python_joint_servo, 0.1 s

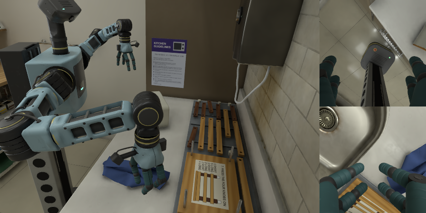R joints 123 96 -109 93 -92 104 65, 370 -548 125, -1 1 -100, -39 92 1, 22, tips 19 -21 130, 19 17 129, -19 16 129, -19 -17 129. L joints 128 75 -95 129 -62 107 -3, 322 260 222, 0 0 -100, 48 -88 0, 112, tips 19 66 131, 19 -66 131, -19 -66 131, -19 66 131. Torso joints 693. Base. Camera 333 -968 563, 14 88 -45, 99 -15 2
right.servo_j([2.141, 1.667, -1.896, 1.631, -1.602, 1.822, 1.139])
right.gripper.move(0.022)
right.move_thumb(0.019, -0.021, 0.130)
right.move_index(0.019, 0.017, 0.129)
right.move_middle(-0.019, 0.016, 0.129)
right.move_ring(-0.019, -0.017, 0.129)
left.servo_j([2.231, 1.302, -1.666, 2.260, -1.076, 1.868, -0.047])
left.gripper.move(0.112)
left.move_thumb(0.019, 0.066, 0.131)
left.move_index(0.019, -0.066, 0.131)
left.move_middle(-0.019, -0.066, 0.131)
left.move_ring(-0.019, 0.066, 0.131)
torso.move(0.693)
base.move(0.000, 0.000, 0.000)

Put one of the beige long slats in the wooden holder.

right.servo_j([2.138, 1.660, -1.891, 1.611, -1.606, 1.824, 1.087])
right.gripper.move(0.021)
right.move_thumb(0.019, -0.021, 0.131)
right.move_index(0.019, 0.019, 0.131)
right.move_middle(-0.019, 0.019, 0.130)
right.move_ring(-0.019, -0.019, 0.131)
